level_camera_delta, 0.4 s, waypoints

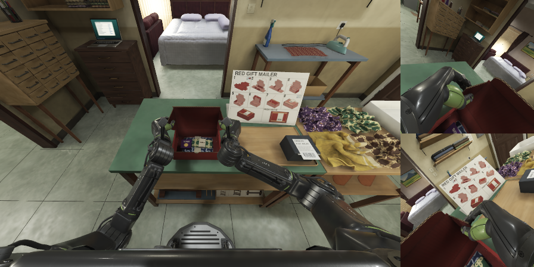R 102 428 449, -43 37 82, 89 0 46, 4, tips 16 39 124, 20 58 127, 7 59 124, -10 43 56, -22 42 51. L -137 430 451, 41 37 83, 89 1 -45, 6, tips 15 -36 124, 23 -58 125, 6 -57 125, -10 -43 56, -22 -42 51. Base. Head 0 49. Camera 1402, 0 75 66, 100 0 0

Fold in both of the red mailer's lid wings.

R533500483493471496547t499475500i502524498m500521501r500497508l500499506 L466500483493530505544t500521501i500478500m500477500r500501504l500502505 B500500500
